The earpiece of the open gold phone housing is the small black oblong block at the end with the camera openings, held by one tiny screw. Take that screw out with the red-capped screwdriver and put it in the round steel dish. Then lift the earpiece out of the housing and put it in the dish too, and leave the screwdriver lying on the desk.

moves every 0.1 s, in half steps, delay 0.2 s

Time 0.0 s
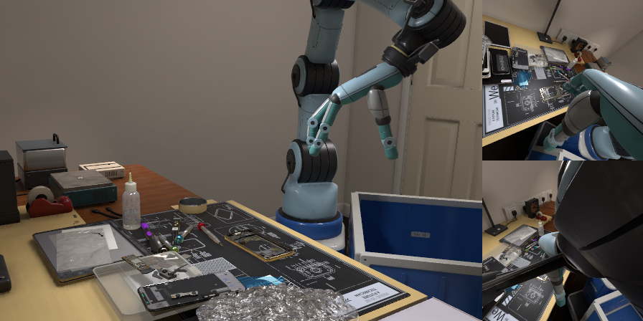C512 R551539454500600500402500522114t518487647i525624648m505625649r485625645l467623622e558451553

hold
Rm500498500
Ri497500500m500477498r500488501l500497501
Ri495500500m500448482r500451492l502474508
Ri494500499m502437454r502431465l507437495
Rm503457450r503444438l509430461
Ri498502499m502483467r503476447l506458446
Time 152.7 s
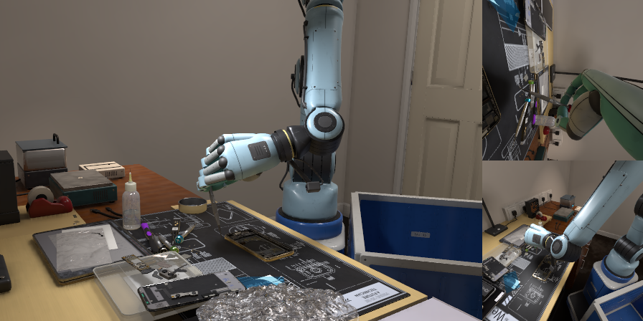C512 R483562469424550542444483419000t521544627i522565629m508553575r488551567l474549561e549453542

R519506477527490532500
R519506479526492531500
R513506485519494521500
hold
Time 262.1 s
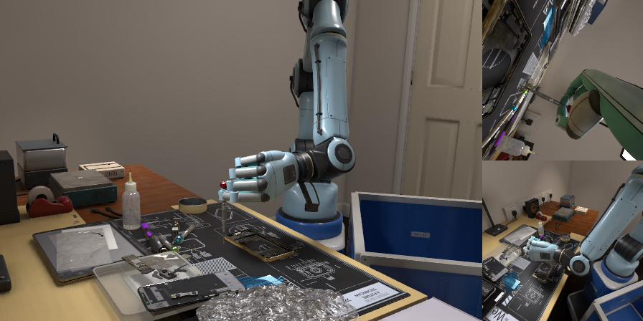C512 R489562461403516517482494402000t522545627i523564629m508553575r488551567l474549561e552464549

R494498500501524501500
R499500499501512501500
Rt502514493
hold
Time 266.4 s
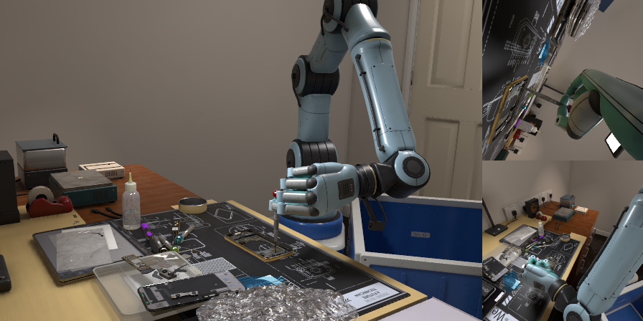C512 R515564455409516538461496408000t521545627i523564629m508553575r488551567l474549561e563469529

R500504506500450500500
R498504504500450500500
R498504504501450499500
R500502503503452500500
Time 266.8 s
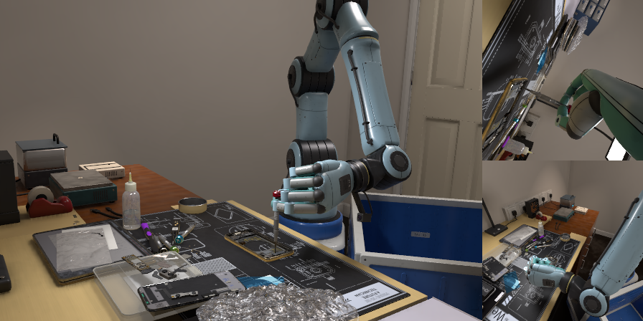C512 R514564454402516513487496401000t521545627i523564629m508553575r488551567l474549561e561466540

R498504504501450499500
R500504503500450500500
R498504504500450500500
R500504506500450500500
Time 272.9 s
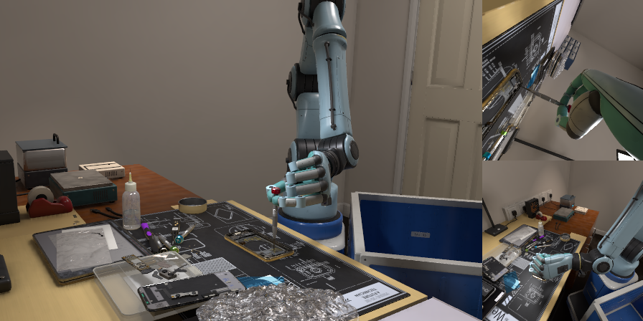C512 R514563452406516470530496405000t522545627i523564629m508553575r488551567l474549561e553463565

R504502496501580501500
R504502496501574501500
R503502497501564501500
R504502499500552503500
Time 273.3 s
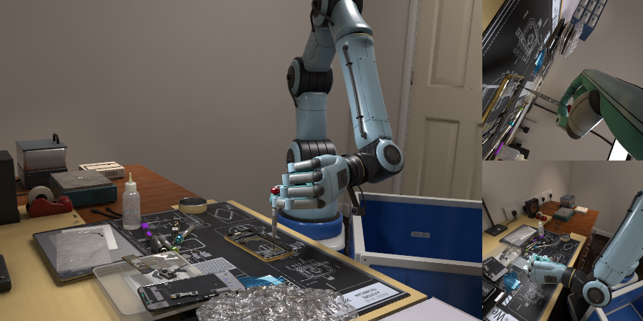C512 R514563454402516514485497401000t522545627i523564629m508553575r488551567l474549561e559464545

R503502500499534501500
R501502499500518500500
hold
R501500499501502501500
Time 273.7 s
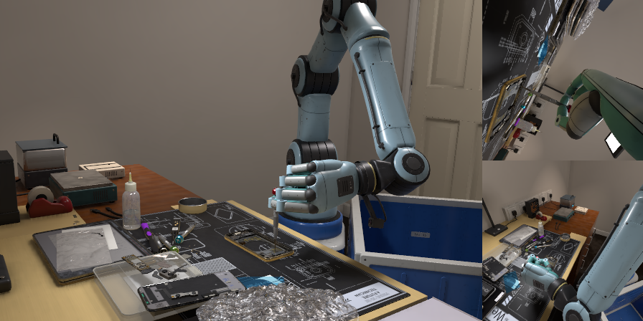C512 R514563455410516541458496409000t522545627i523564629m508553575r488551567l474549561e563469530

hold
hold
hold
R500502500
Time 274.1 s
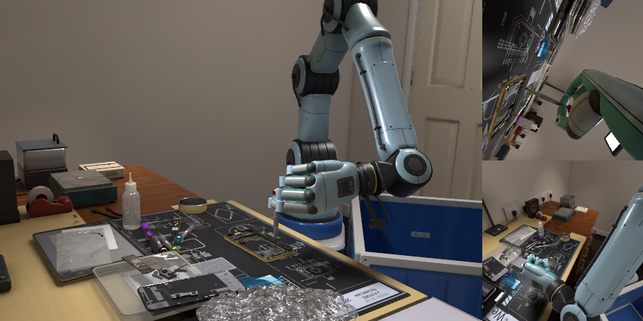C512 R515563455411515543456497410000t522545627i523564629m508553575r488551567l474549561e563469529

R501504499
R501504499
hold
hold
hold
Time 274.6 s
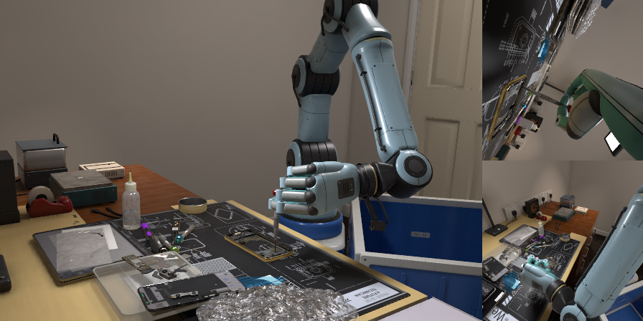C512 R515564455411515543456497410000t522545627i523564629m508553575r488551567l474549561e563470528

hold
R500500500
hold
hold
hold
hold
hold
R500500500
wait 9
R500502500
hold
R501504501
R501504501
hold
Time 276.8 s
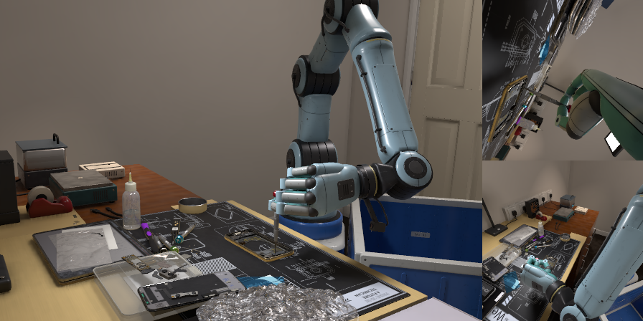C512 R515564455411515543456497410000t522545627i523564629m508553575r488551567l474549561e563470528

hold
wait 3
R499502501500492500500
R499502501500484500500
R500504503500472500500
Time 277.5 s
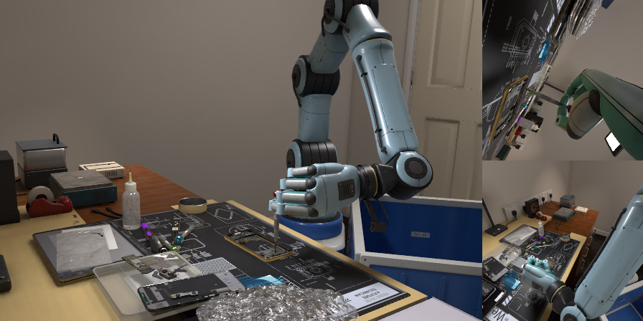C512 R515564455411516543456496410000t521545627i523564629m508553575r488551567l474549561e563470528

R501504504500462500500
R501502504500454500500
R501502504500450500500
R500502503500450500500
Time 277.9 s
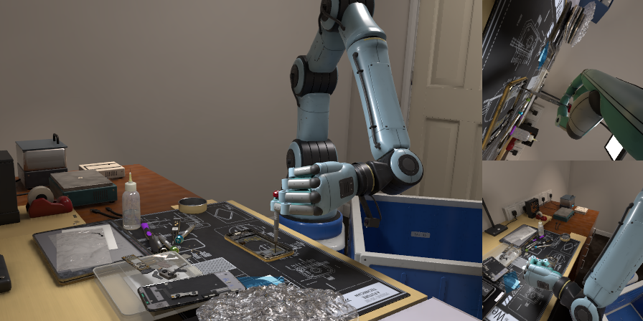C512 R515564454405516527472496404000t521545627i523564629m508553575r488551567l474549561e562468534

R500504506500450500500
R498504504501452499500
R498502504501452499500
R500502503501452499500e474496581
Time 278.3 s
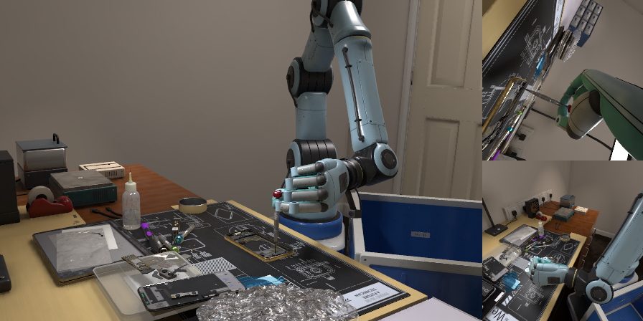C512 R514564453401515498502496400000t521545627i523564629m508553575r488551567l474549561e559464546

R500504506500450500500e477500578
R497504506499450499500
R497504506499450499500
R498502504500450500500
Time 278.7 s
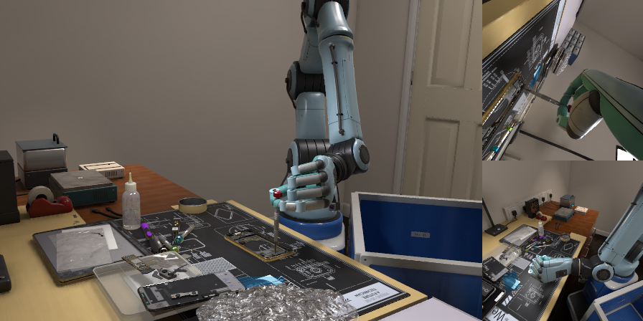C512 R515564452406515470530496405000t521545627i523564629m508553575r488551567l474549561e554463559

R500504506500450500500
R497504503501450499500
R496504504501452499500
R496502504501452499500
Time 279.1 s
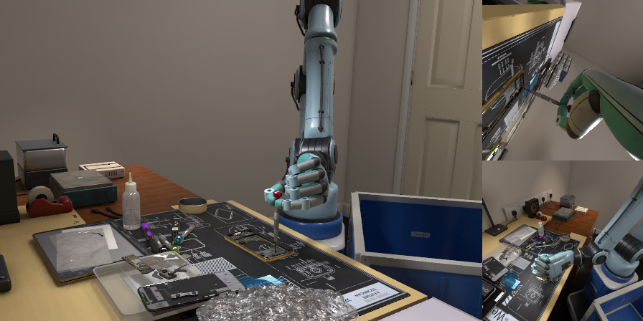C512 R515564452419515443557496418000t521545627i523564629m508553575r488551567l474549561e553464570

R498502504500450500500
R497504503500450500500
R497504503500450500500
R497504503500452500500
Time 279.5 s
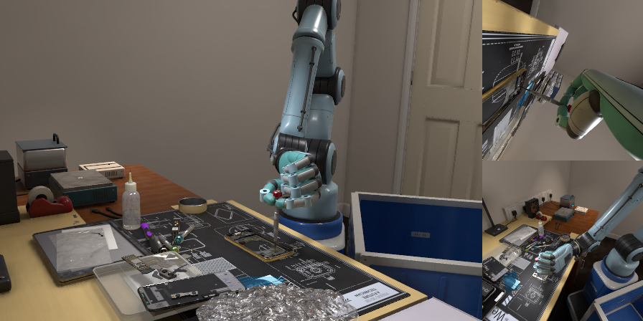C512 R516564451439515423578496437000t521545627i523564629m508553575r488551567l474549561e552464572

R496504501501452499500
R494504500501450499500
R496502501500450500500
R496502501500450500500
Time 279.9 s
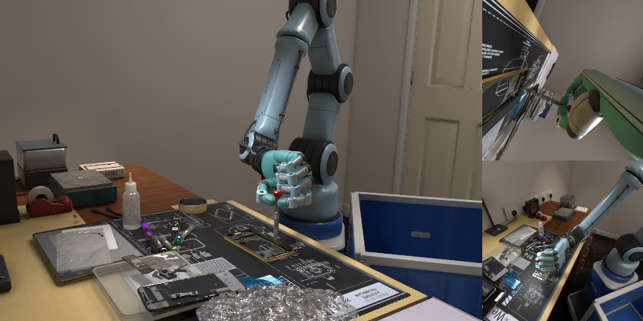C512 R517564451463516408593496462000t521545627i523564629m508553575r488551567l474549561e547463566

R497504500500452500500
R497504500500452500500
R497504500500450500500
R496502501500450500500
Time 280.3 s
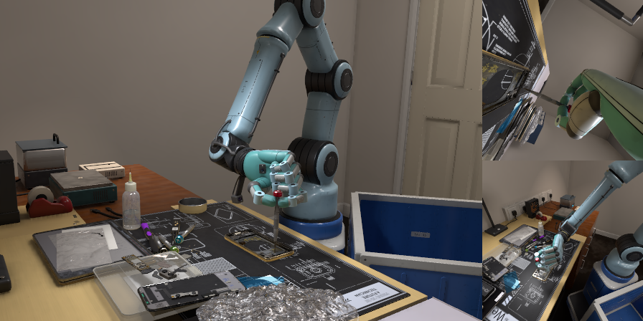C512 R518564451491516402600496491000t521545627i523564629m508553575r488551567l474549561e537464557

R493502498501450499500
R496502498500452500500
R497502497500450500500
R499502499500450500500
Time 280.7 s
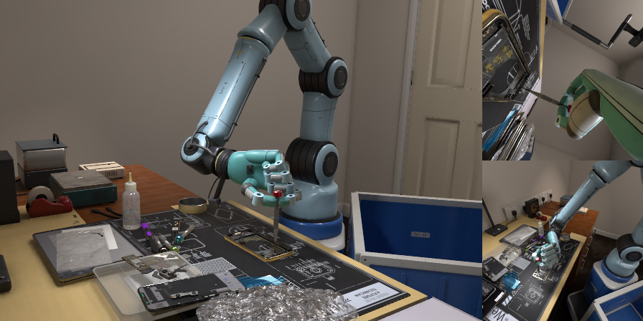C512 R518564451520516403598496520000t521545627i523564629m508553575r488551567l474549561e527467549

R497502497500450500500
R499502499500452500500
R496502498499454499500
R496502498500468497500
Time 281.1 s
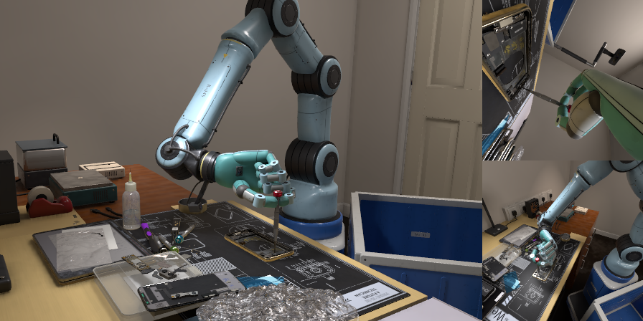C512 R519564451547516414588497548000t521545627i523564629m508553575r488551567l474549561e519471540

hold
R501502499500494500500
hold
hold
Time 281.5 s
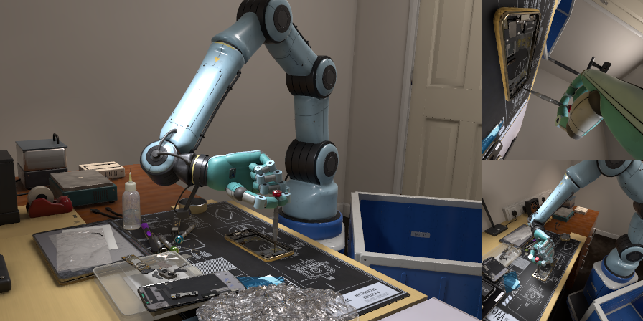C512 R520564452562516423578496562000t521545627i523564629m508553575r488551567l474549561e513475532

hold
R500494500
R500488500500502500500
R500488500500512500500
R501492499500524500500
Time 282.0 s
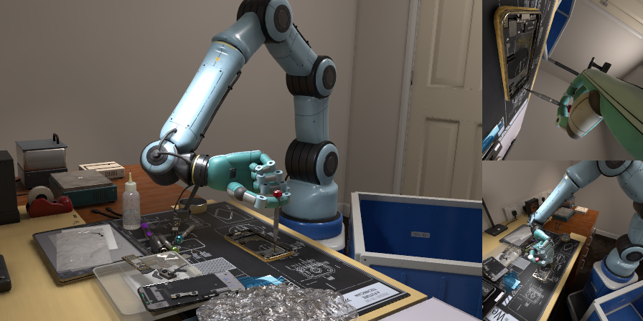C512 R520564452562516423578496563000t521545627i523564629m508553575r488551567l474549561e514475532

R501496501499542499500
R501498501499554499500
R503498500500568500500
R503500500500578500500
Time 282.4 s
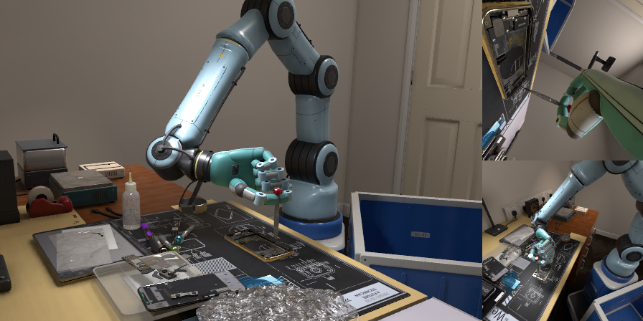C512 R520563451552516416585496553000t522545627i523564629m508553575r488551567l474549561e517472537

R504498502500588500500
R503500503500594500500
R504500502501590501500
R503502503501582501500
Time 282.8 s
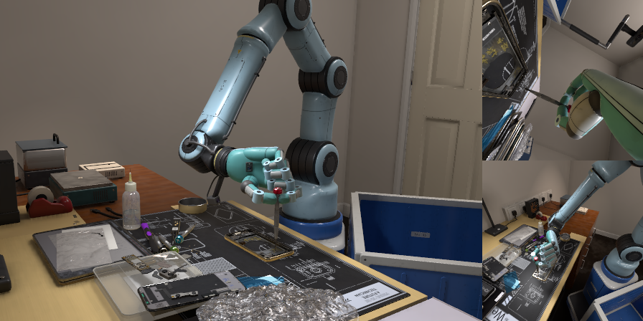C512 R518562450512515402599496511000t522545627i523564629m508553575r488551567l474549561e529466551

R501500504500576500500
R503500506500568500500
R504500504500560500500
R503500503500554500500e532514558
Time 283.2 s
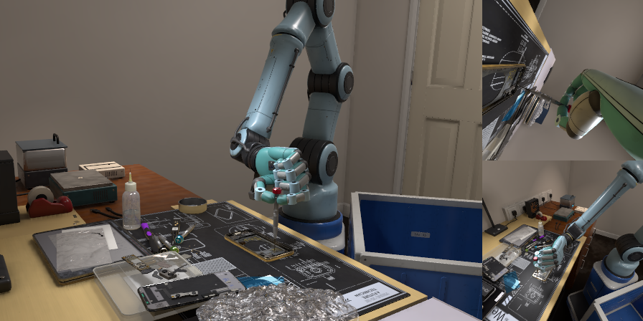C512 R516562450462515409592496461000t522545627i523564629m508553575r488551567l474549561e547463566

R503500500500552500500
R504500499500552500500
R506500500500552500500
R504500499501552499500e494490470
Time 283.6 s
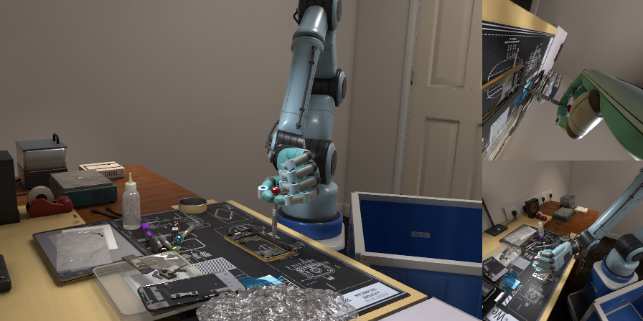C512 R515562451434515427573496432000t522545627i523564629m508553575r488551567l474549561e553465576

R501500499501552499500e495478436
R503502497501556501500e502476411
R502502496501562501500
R502500496501568501500
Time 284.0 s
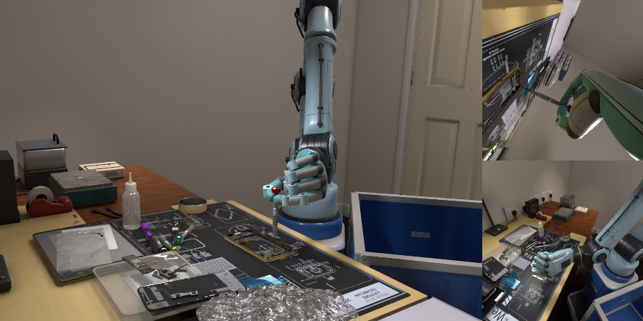C512 R514562452415516450550495413000t522545627i523564629m508553575r488551567l474549561e553464573

R504500496501576501500
R506500497500582503500
R506502497501580501500
R503502497501574501500
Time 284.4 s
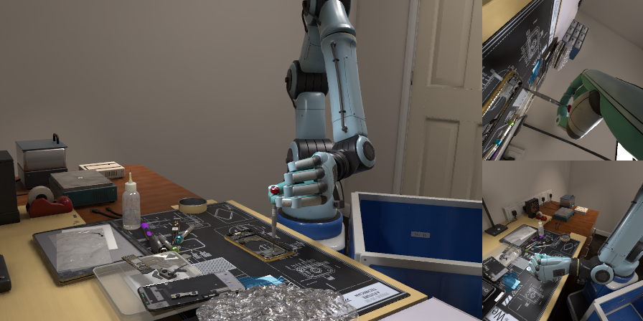C512 R513562453402517486513495401000t522545627i523564629m508553575r488551567l474549561e556463556

R503502497501562501500
R504502496501550501500
R504502499501534501500
hold
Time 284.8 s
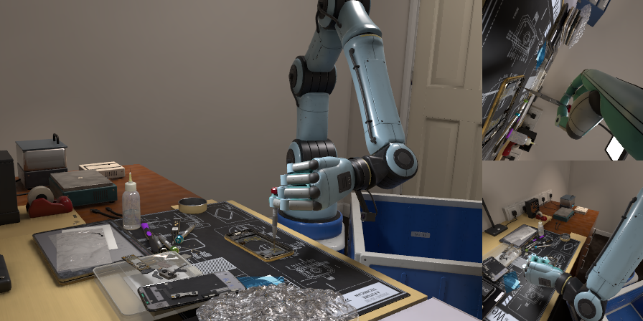C512 R514563455406516529469496405000t522545627i523564629m508553575r488551567l474549561e562467536

hold
hold
hold
hold
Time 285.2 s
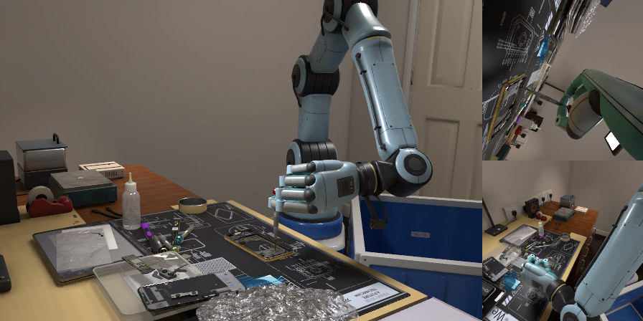C512 R515563455411516543456496410000t522545627i523564629m508553575r488551567l474549561e563469529

hold
hold
hold
hold
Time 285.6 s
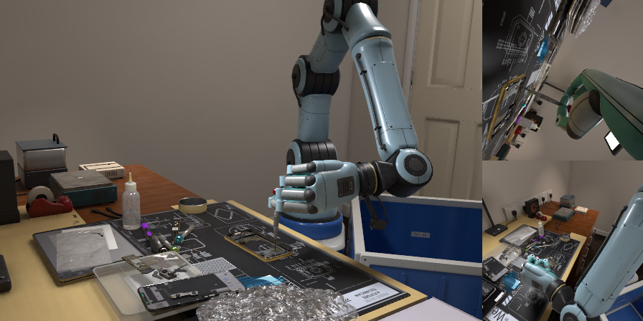C512 R515563455411516543456496410000t522545627i523564629m508553575r488551567l474549561e563469529

hold
hold
hold
hold
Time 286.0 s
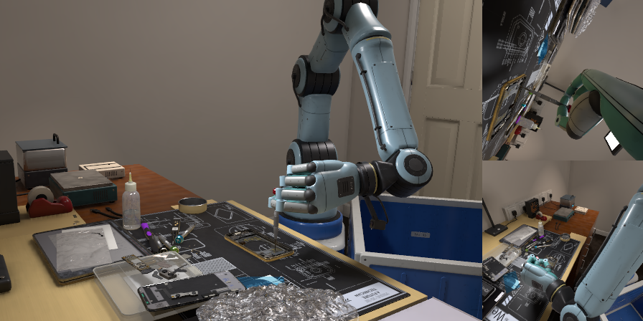C512 R515563455411516543456496410000t522545627i523564629m508553575r488551567l474549561e563469529

hold
hold
hold
hold
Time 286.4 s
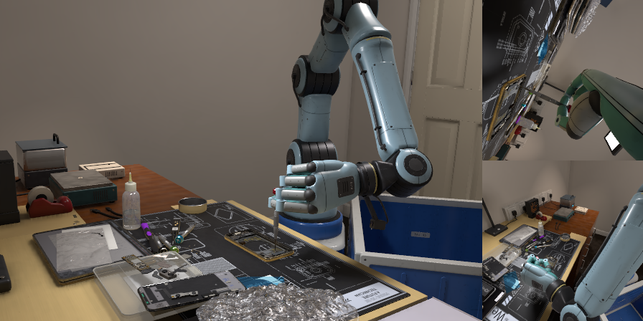C512 R515563455411516543456496410000t522545627i523564629m508553575r488551567l474549561e563469529

hold
hold
hold
hold
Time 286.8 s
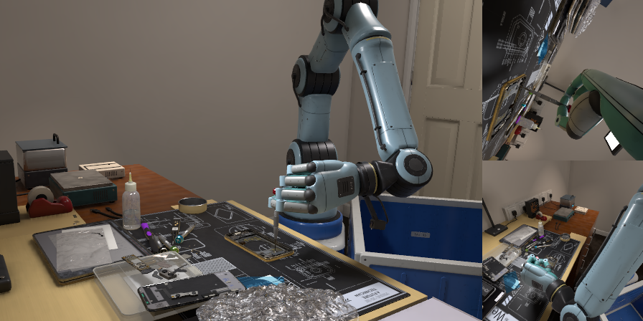C512 R515563455411516543456496410000t522545627i523564629m508553575r488551567l474549561e563469529

hold
Rt501514493
hold
hold
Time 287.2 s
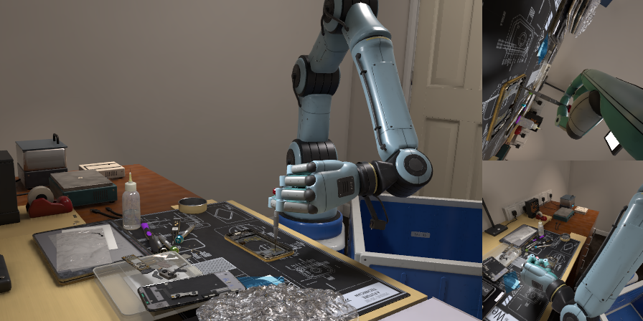C512 R515563455411516543456496410000t522545627i523564629m508553575r488551567l474549561e563469529

hold
hold
hold
hold
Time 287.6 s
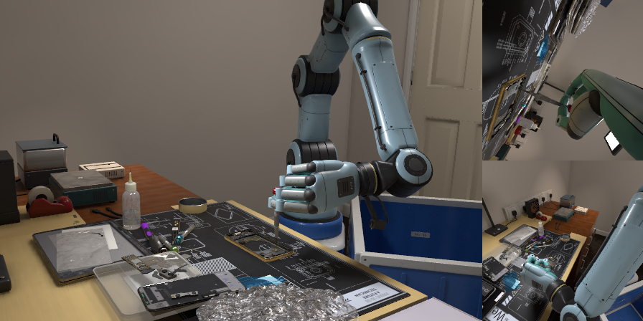C512 R515563455411516543456496410000t520545627i523564629m508553575r488551567l474549561e563469529

hold
hold
hold
hold
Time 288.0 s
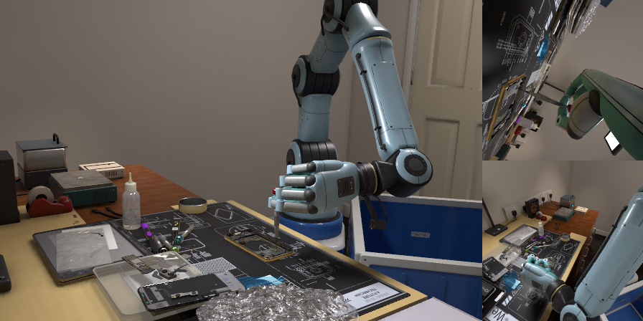C512 R515563455411516543456496410000t520545627i523564629m508553575r488551567l474549561e563469529

hold
hold
hold
hold
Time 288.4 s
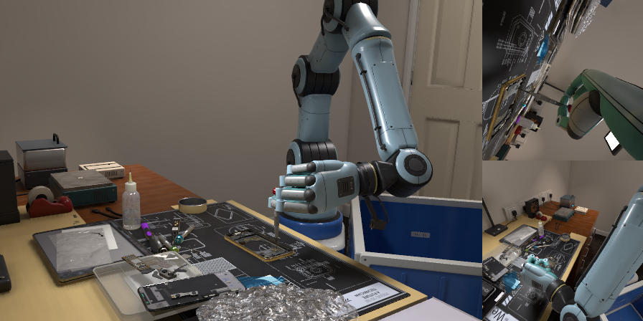C512 R515563455411516543456496410000t520545627i523564629m508553575r488551567l474549561e563469529

hold
hold
hold
hold
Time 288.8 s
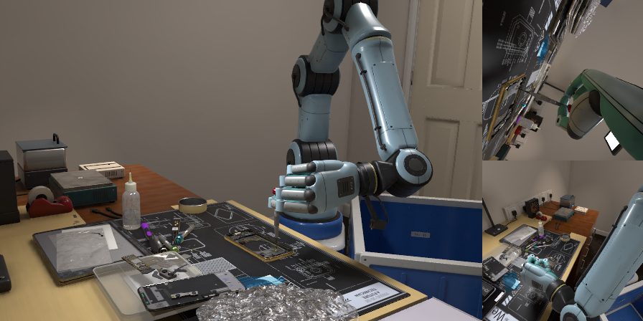C512 R515563455411516543456496410000t520545627i523564629m508553575r488551567l474549561e563469529

hold
hold
hold
hold
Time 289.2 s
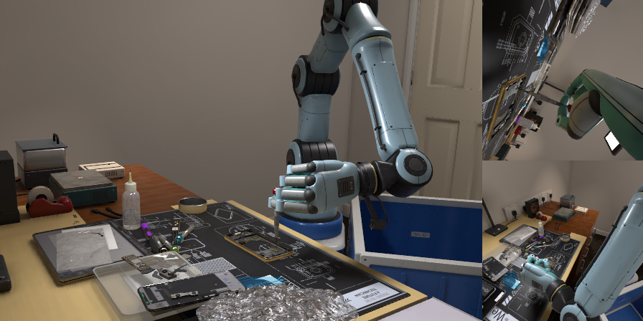C512 R515563455411516543456496410000t520545627i523564629m508553575r488551567l474549561e563469529

hold
hold
hold
Rt504514493
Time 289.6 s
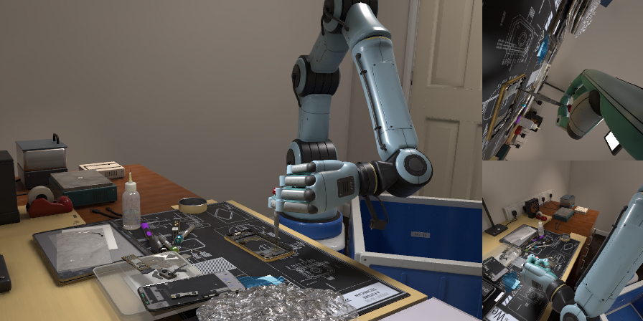C512 R515563455411516543456496410000t520545627i523564629m508553575r488551567l474549561e563469529

hold
hold
hold
hold
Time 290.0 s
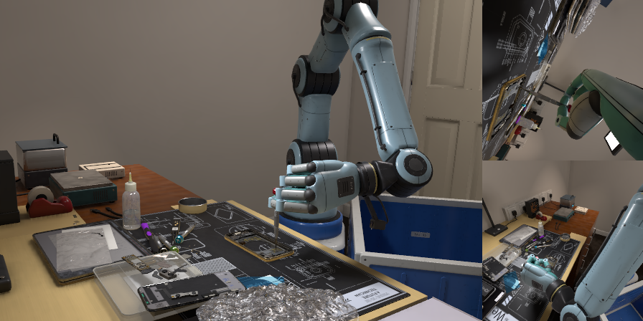C512 R515563455411516543456496410000t521545627i523564629m508553575r488551567l474549561e563469529

hold
hold
hold
hold
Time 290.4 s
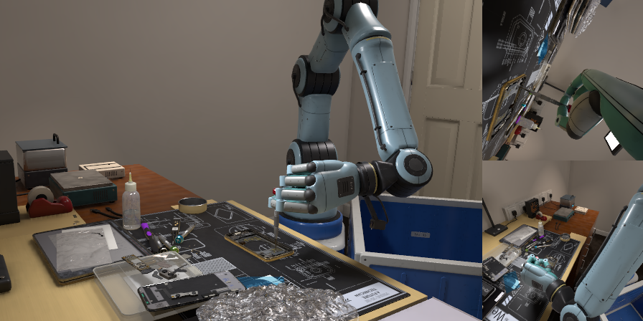C512 R515563455411516543456496410000t521545627i523564629m508553575r488551567l474549561e563469529

hold
hold
hold
hold
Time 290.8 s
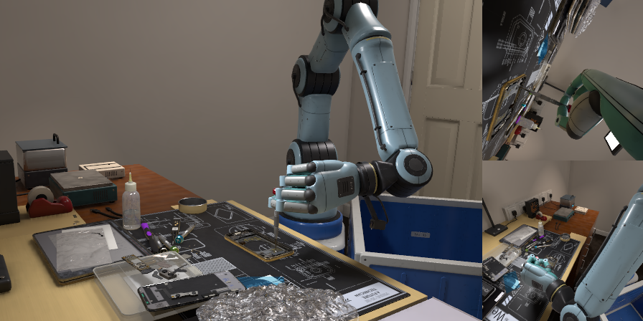C512 R515563455411516543456496410000t521545627i523564629m508553575r488551567l474549561e563469529

hold
hold
hold
hold
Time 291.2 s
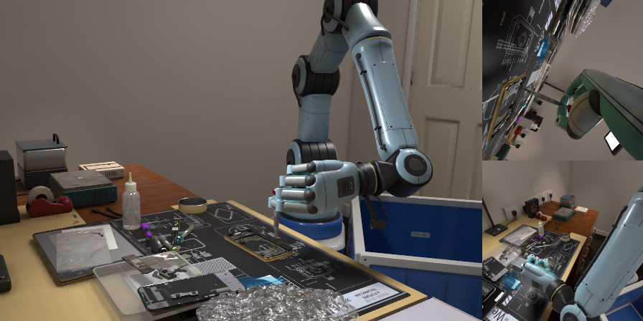C512 R515563455411516543456496410000t521545627i523564629m508553575r488551567l474549561e563469529

hold
hold
hold
hold
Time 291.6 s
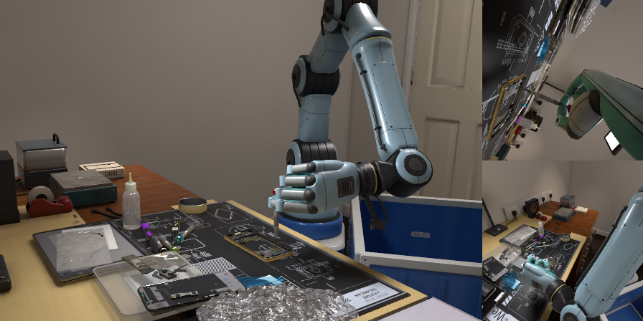C512 R515563455411516543456496410000t521545627i523564629m508553575r488551567l474549561e563469529

hold
hold
hold
hold
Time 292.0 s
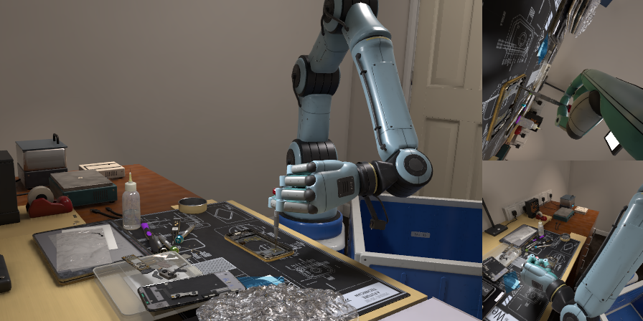C512 R515563455411516543456496410000t521545627i523564629m508553575r488551567l474549561e563469529

hold
hold
hold
hold
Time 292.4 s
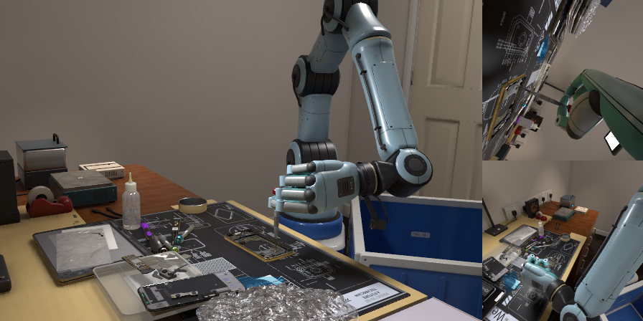C512 R515563455411516543456496410000t521545627i523564629m508553575r488551567l474549561e563469529

hold
hold
hold
hold
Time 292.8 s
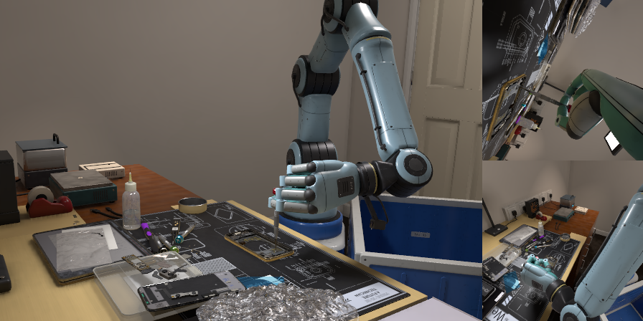C512 R515563455411516543456496410000t521545627i523564629m508553575r488551567l474549561e563469529

hold
hold
hold
hold
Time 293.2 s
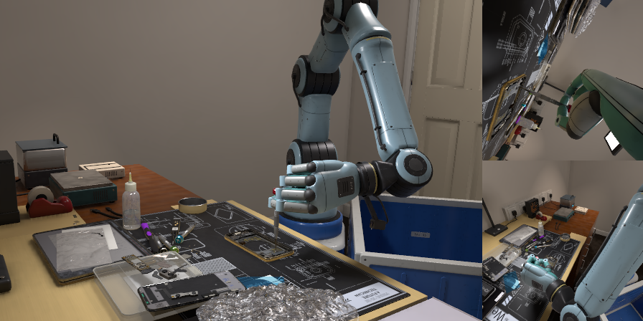C512 R515563455411516543456496410000t521545627i523564629m508553575r488551567l474549561e563469529

hold
hold
hold
hold
